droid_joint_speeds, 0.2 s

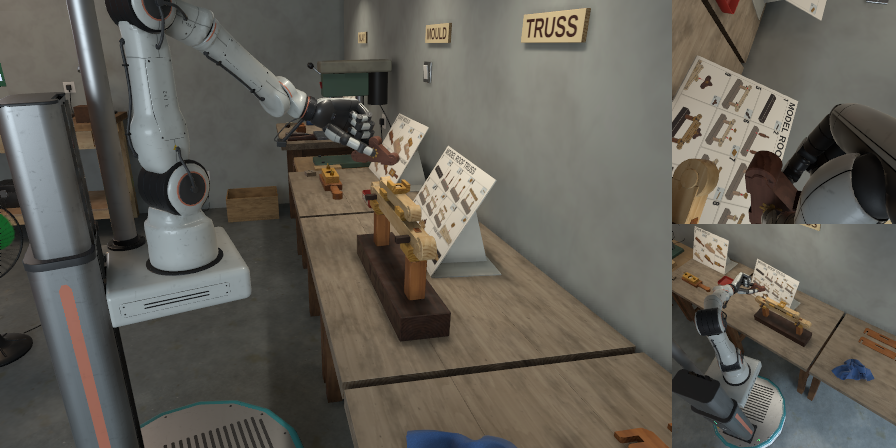R joints -30 -9 134 94 -43 -121, 594 88 315, 53 -68 -50, 79 61 1, 9, tips 22 45 176, 22 87 178, 10 64 89, -14 61 79, -31 60 72. Torso joints 505. Base. Camera -18 -1046 592, 37 86 -36, 91 -41 -2

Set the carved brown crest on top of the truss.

[0.19, -0.14, -0.11, 0.70, -0.46, -0.27, 1.00, 0.000, 0.000, 0.000, 0.000, 0.000, 0.000, 0.000, 0.000, 0.000, 0.000, 0.000, 0.000, 0.000, 0.000, 0.000, 0.000, 0.000, 0.000, 0.00]
